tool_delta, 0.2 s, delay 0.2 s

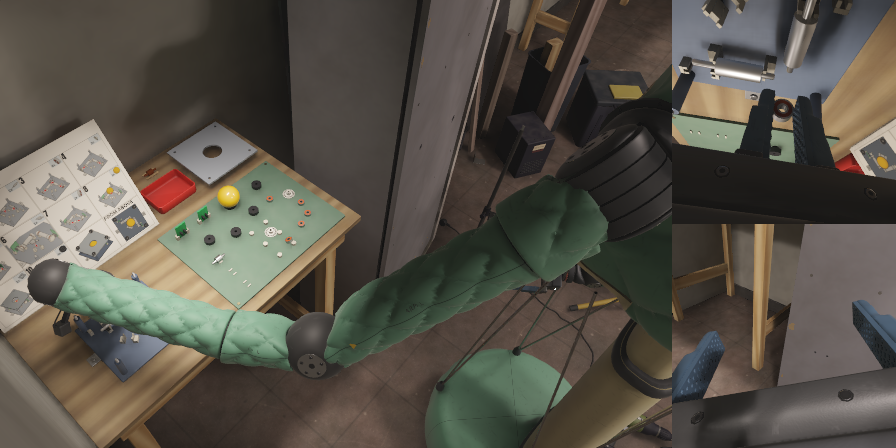R 548 1290 892, -97 14 17, 11 -34 93, 110. L -433 1057 627, 30 89 36, -74 -2 67, 17. Base. Camera 1983, 2 78 63, 100 -3 0

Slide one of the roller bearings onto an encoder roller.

R500500500 L518501517502495497483 B500500500
